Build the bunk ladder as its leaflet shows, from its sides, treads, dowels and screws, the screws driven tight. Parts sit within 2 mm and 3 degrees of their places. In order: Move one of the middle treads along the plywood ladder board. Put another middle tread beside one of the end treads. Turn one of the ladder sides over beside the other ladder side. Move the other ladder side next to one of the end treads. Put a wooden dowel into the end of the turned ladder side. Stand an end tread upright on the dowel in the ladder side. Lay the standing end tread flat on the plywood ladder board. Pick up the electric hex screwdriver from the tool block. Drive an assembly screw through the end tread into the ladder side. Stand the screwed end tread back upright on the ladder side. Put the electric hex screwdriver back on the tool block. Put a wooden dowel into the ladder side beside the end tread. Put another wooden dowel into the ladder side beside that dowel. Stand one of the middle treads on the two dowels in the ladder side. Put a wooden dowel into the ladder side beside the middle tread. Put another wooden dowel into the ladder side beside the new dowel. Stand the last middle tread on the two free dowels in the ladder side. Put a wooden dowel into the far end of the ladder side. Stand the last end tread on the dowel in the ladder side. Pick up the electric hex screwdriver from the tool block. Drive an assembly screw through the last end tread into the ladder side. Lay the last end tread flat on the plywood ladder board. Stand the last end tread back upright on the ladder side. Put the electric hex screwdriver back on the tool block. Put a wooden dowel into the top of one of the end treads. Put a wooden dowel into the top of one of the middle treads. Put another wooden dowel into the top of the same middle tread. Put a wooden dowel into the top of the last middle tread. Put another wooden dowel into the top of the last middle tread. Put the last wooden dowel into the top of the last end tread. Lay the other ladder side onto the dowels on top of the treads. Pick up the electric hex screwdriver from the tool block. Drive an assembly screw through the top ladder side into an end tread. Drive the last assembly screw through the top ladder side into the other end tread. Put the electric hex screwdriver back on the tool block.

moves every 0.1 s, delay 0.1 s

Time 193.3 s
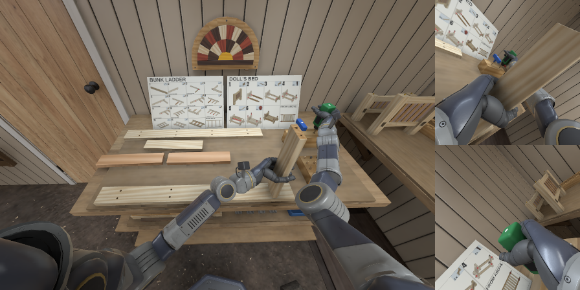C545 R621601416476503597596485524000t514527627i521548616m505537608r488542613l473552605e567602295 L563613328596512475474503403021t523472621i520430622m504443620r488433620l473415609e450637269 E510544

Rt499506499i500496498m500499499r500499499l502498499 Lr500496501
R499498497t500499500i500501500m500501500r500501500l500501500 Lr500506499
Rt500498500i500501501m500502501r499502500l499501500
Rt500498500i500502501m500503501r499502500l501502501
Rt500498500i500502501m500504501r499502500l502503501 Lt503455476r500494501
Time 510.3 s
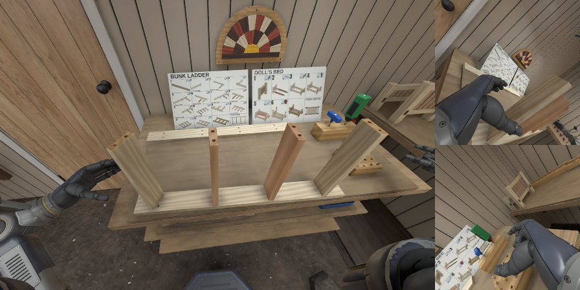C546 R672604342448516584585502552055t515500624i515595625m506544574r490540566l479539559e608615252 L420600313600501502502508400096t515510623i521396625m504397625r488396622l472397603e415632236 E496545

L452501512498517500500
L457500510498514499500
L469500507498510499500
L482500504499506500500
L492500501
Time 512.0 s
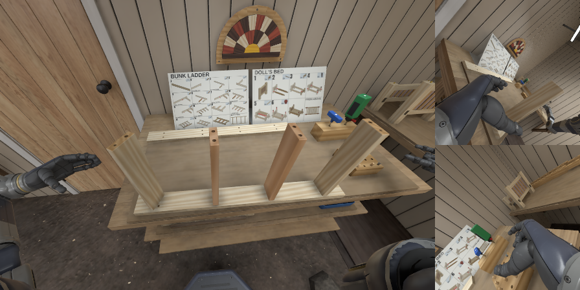C546 R672604341448516584585502552055t515500624i515595625m506544574r490540566l479539559e608615252 L398601318597500475475505403096t515510623i521396625m504397625r488396622l472397603e393614249 E496545

B499490500
B498476500
B497461500
B496451500
B495447499
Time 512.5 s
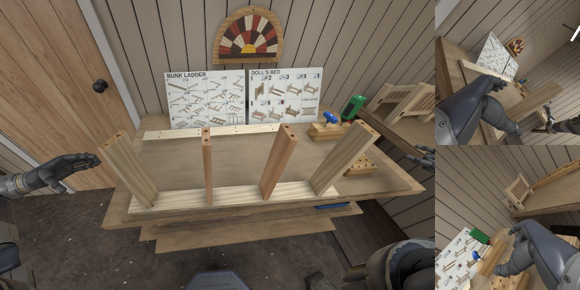C546 R673603341448517584585502552055t515500624i515595625m506544574r490540566l479539559e613615252 L399601318597499475475505403096t515510623i521396625m504397625r488396622l472397603e398614249 E496545

B496450499
B497458500
B498472501
B499488500
hold
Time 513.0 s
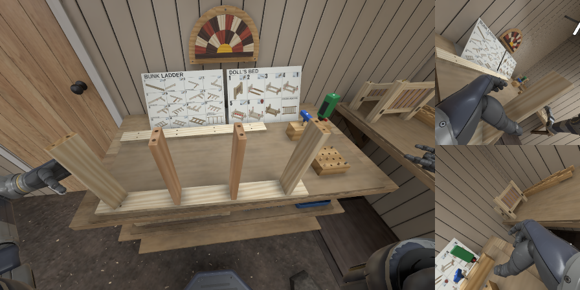C546 R671605342448516584585502553055t515500624i515595625m506544574r490540566l479539559e606615252 L397600318597500475475505403096t515510623i521396625m504397625r488396622l472397603e391614250 E496545

hold
hold
hold
hold
hold
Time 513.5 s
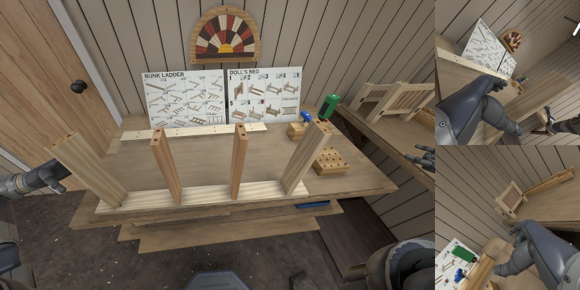C546 R672604341448516584585502552055t515500624i515595625m506544574r490540566l479539559e608615252 L398600318597500475475505403096t515510623i521396625m504397625r488396622l472397603e393614249 E496545

hold
hold
R495498505
R491498513501501500500
R483497524502501501500
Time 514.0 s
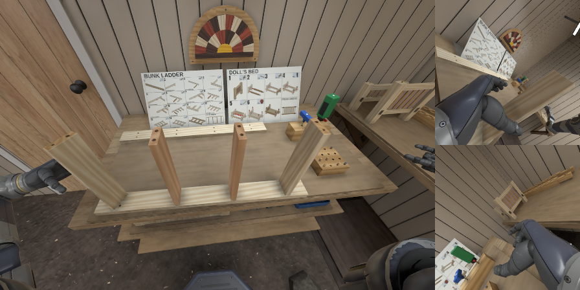C546 R671604343448516584585502552055t515500624i515595625m506544574r490540566l479539559e607616253 L398600318597500475475505403096t515510623i521396625m504397625r488396622l472397603e393614250 E496545

R476495533503501502500
R472493540504502502500
R471493541504502501500
R471493541504502501500e490505514
R471494541504502502500e491503514
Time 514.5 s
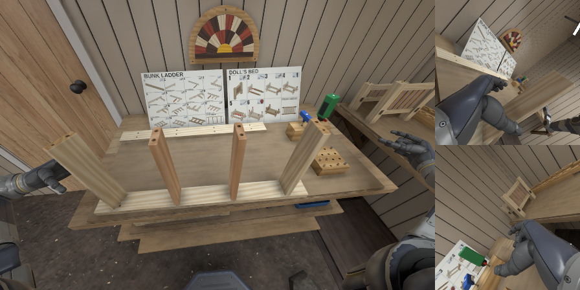C546 R657601363450510586587501550055t515500624i515595625m506544574r490540566l479539559e601620260 L398601318597500475475505403096t515510623i521396625m504397625r488396622l472397603e393614249 E496545

R471493542504502502500e492502517
R471493542504502501500
R471494541504502501500
R473494540503502502500
R476495536502502501500
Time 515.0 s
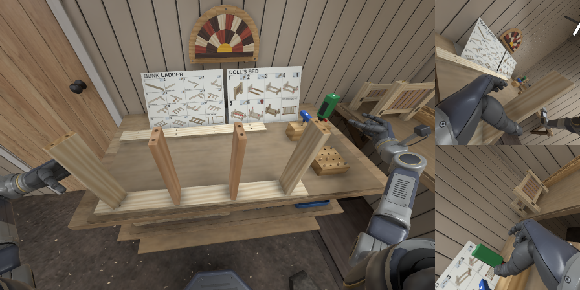C546 R642597386453502588588500547055t515500624i515595625m506544574r490540566l479539559e596620271 L398600318597500475475505403096t515510623i521396625m504397625r488396622l472397603e393614249 E496545

R481496530502501500500
R488498519
R494499510
R498499503
hold
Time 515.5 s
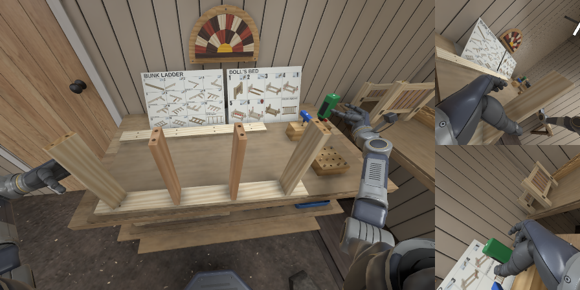C546 R634596398454500589589500546055t515500624i515595625m506544574r490540566l479539559e595618277 L398600317597500475475505403096t515510623i521396625m504397625r488396622l472397603e393614249 E496545

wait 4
R500500499
hold
hold
hold
R501499499m500500501
Rt500497500i502503500m500501512r499500504l500500501
R500499499t500493500i504507500m498513534r499502525l501498515
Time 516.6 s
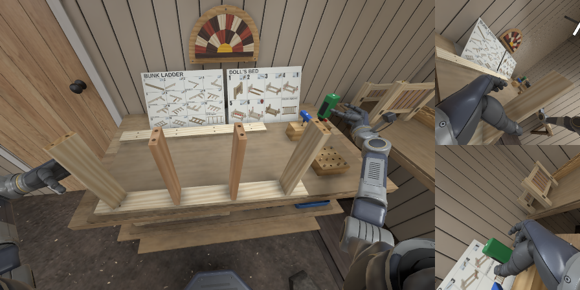C546 R634596399454500589589500546057t515498624i516596626m506543581r490540569l479539560e595617277 L398600317597500475475505403096t515510623i521396625m504397625r488396622l472397603e393614249 E496545

Rt500490499i505510499m498544547r496527550l499510538
Rt500491499i505508499m498558538r496555550l493541547
Ri503504499m500544518r497559530l491562530
Rm500524502r501538508l494552507
Rt500499500m500511499r502517499l498529493
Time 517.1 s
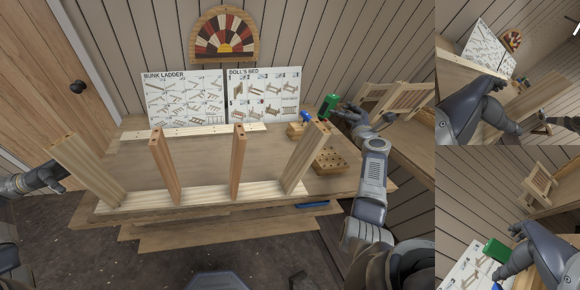C546 R634596399454500589589500546096t515488623i521605624m504601626r487599623l471596606e595617277 L398600317597500475475505403096t515510623i521396625m504397625r488396622l472397603e393614249 E496545

Rr501510499l501512494
Rt500502501i500499500m500499500r500504499l501502499
R499499501500501501500t500510501i500491501m500489500r500495499l501494503
R497499504500503501500t500508501m500499500r500494499l500496502
R493499510500505500500t500520503i500489502m500494500r500493500l500496502
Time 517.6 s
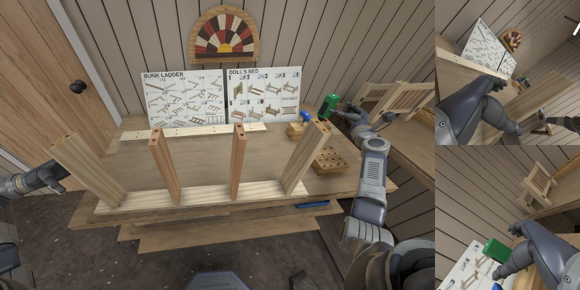C546 R634596400456500590590500544088t515495624i521598625m504599625r488599622l472598605e594618277 L398600318597500475475505403096t515510623i521396625m504397625r488396622l472397603e393614249 E496545

R490500515500507500500t500503500i500497500m500496500r500498500l500498501
R488499518500506500500t501518501i500491501m500493500r500496500e496495510
R489499519501504500500t502536496i499481500m500490500r500498500
R491499520t500505500i500497500m500497500
R492500520500501501500t499484499i500507499m500501500
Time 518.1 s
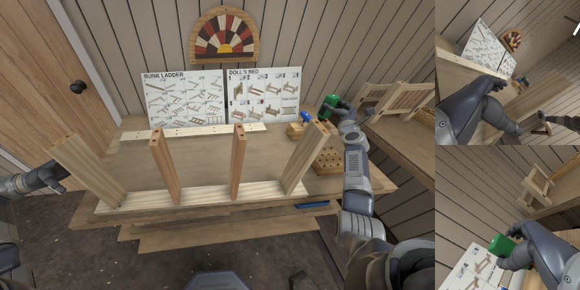C546 R629596410463500593593500537046t516525625i521581626m504590625r488595622l472596606e592615283 L398601317597500475475505403096t515510623i521396625m504397625r488396622l472397603e393614249 E496545

R493499519t499471499i500513499
R493499517t500484499i500507499
R494499513t500495499
R497499509
R499499504t500501500
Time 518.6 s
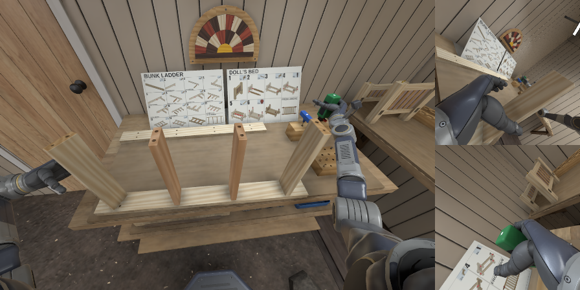C546 R625596419464499593593501536080t515499624i521594625m504594625r488595622l472596606e592610290 L398601317597500475475505403096t515510623i521396625m504397625r488396622l472397603e393614249 E496545

R500500500
hold
hold
Rt500505500i500494500m500495500r500495500l500488503
Rl500487503
Rm500495500l500488502
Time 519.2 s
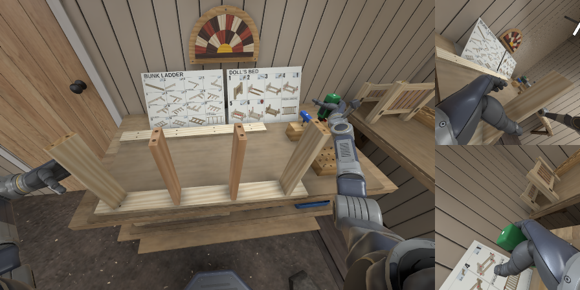C546 R625596419464500593593501536072t515503624i521590625m504590625r488592622l472587609e592609290 L398601317597500475475505403096t515510623i521396625m504397625r488396622l472397603e393614249 E496545

Rt500505500i500495500m500495500r500495500l500493500
Ri500495500m500495500r500495500l500495500
Rt500505500i500495500m500495500r500495500l500494500
Rt500504500i500495500m500495500r500495500l500494500
Rt500504500i500495500m500495500r500495500l500494500
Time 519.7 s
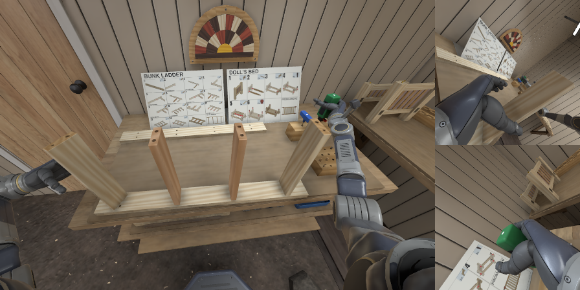C546 R625596419464500593593501536059t515509624i521583625m504583625r488585622l472576609e592609290 L398601317597500475475505403096t515510623i521396625m504397625r488396622l472397603e393614249 E496545

Rt500505500i500495500m500495500r500495500l500494500
Rt500505500i500495500m500495500r500495500l500494500
Rt500505500i500495500m500495500r500495500l500495500
Rt500504500i500495500m500495500r500495500l500501500
Rt500505500i500495500m500495500r500495500
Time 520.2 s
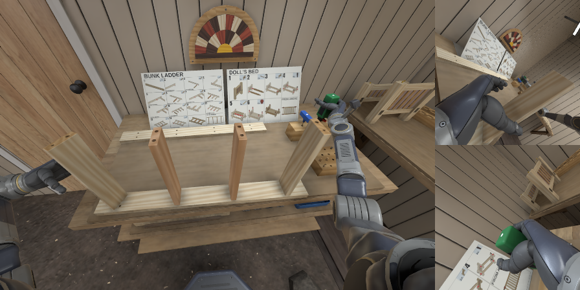C546 R625596419464500593593501536044t515516624i521574625m504575625r488576622l472570609e592609290 L398601317597500475475505403096t515510623i521396625m504397625r488396622l472397603e393614249 E496545

Rt500505500i500495500m500495500r500495500
Rt500505500i500495500m500495500r500495500
Rt500505500i500495500m500495500r500495500
Rt500505500i500495500m500495500r500495500
Rt500505500i500495500m500495500r500495500
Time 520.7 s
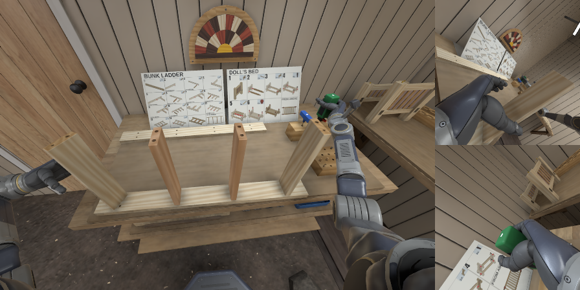C546 R625596419464500593593501536029t515523625i521567625m504567625r488569622l472572609e592609290 L398601317597500475475505403096t515510623i521396625m504397625r488396622l472397603e393614249 E496545

Rt500505500i500495500m500495500r500495500
Rt500505500i500495500m500495500r500495500
Rt500505500i500495500m500495500r500495500
Rt500505500i500497500m500495500r500495500
Rt500499500i501500500m500495500r500495500
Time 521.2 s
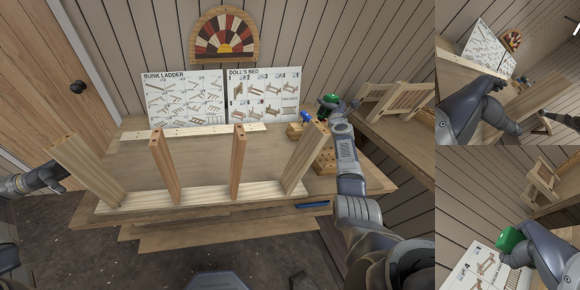C546 R625596419464500593593501536019t515528625i521562626m504560626r488562622l472572609e592609290 L398601317597500475475505403096t515510623i521396625m504397625r488396622l472397603e393614249 E496545

Rm500494500r500495500
Rm500494500r500495500
Rm500494500r500495500
Rt500504499i499498499m500500499r500496500
Rt502528490i499486495m500495496r500496498l500498500
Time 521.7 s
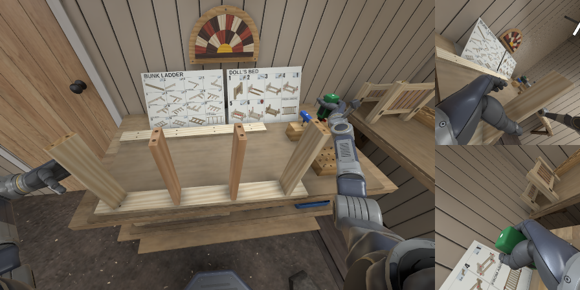C546 R625596419464500593593501536016t515526625i521562625m504552625r488555622l472572609e592609290 L398601317597500475475505403096t515510623i521396625m504397625r488396622l472397603e393614249 E496545

Rt506547476i498475489m501490493r501493497l500497500
Rt508553464i499470484m501486491r501490495l500496500
Rt507547468m501490494l501496500
Rt505543472i494476488m500496498l501495500
Rt505538476i498479491m500498500
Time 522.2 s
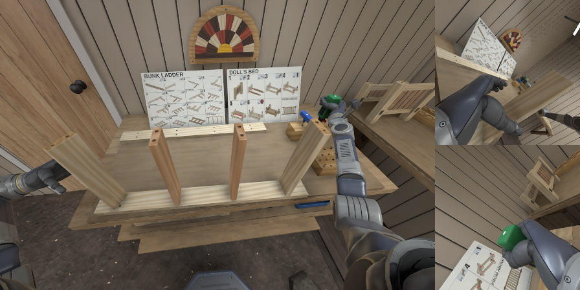C546 R625596419464499593593500536000t516541619i521553620m504544619r488551620l472569609e592609290 L398601317597500475475505403096t515510623i521396625m504397625r488396622l472397603e393614249 E496545

Rt506539475l502495499
Rt506540474
R499499499
R500496500
R500492500
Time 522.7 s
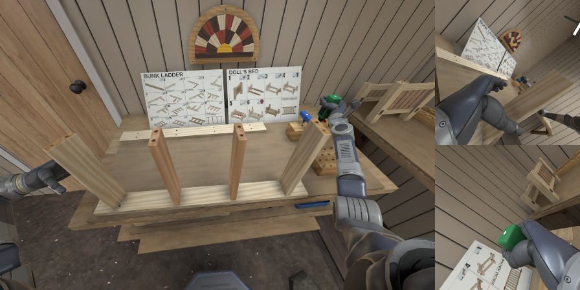C546 R625596418464499593593500536000t516540620i521554621m504545620r488551619l472568609e592610289 L398601317597500475475505403096t515510623i521396625m504397625r488396622l472397603e393614249 E496545

R500484500
R500479500
R500473500
R500469500
R500466500
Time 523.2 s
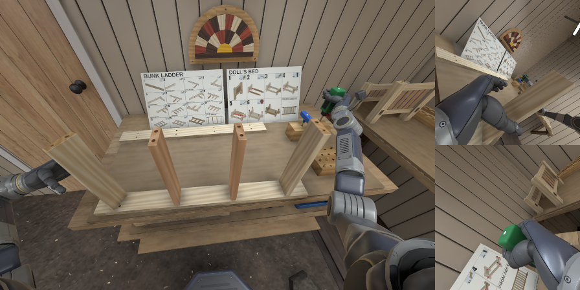C546 R625584419464499593593500536000t516540620i521554621m504544620r488551619l472568608e588608293 L398601317597500475475505403096t515510623i521396625m504397625r488396622l472397603e393614249 E496545

R500467499e499490510
R500475499
R501485498l503497500
R501492499
hold
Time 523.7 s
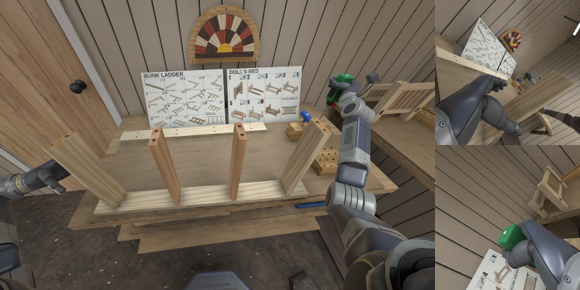C546 R625573419464499593593501536000t516540620i521555621m504544620r488550619l472567609e588605296 L398600317597500475475505403096t515510623i521396625m504397625r488396622l472397603e393614249 E496545

R500499498
hold
Rt505540475
Rt497516497i499484491m501495493r502490492l500492500
R500498499499500499500t497512500i499482489m501491490r502485489l505480494
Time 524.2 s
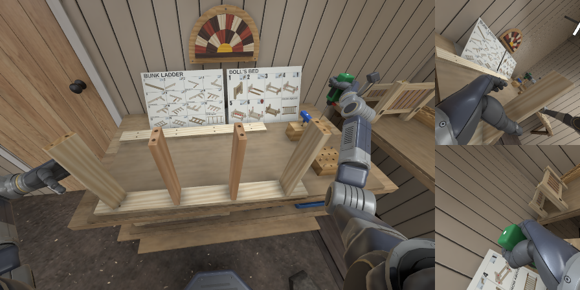C546 R625574419464499593593501536000t516538621i522553621m504544619r488549618l472567609e588605296 L398600317597500475475505403096t515510623i521396625m504397625r488396622l472397603e393614249 E496545

Rt497514498m501492492r502487491l505481494
Rt498519496m500496496r500491495
Ri497487492l503488496
Rt499521494i498486491
Rt499522494
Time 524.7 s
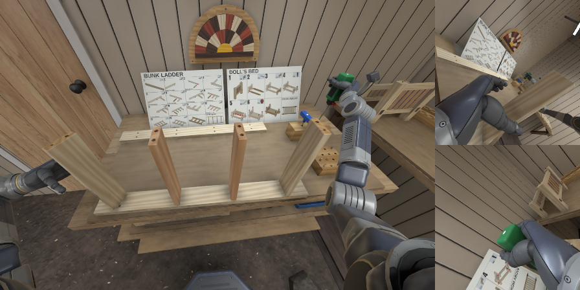C546 R625573419464500593593500536000t516533624i522548616m505538612r490544614l474559607e588605296 L398600317597500475475505403096t515510623i521396625m504397625r488396622l472397603e393614249 E496545

hold
hold
hold
R500499491
R500500482500499500500
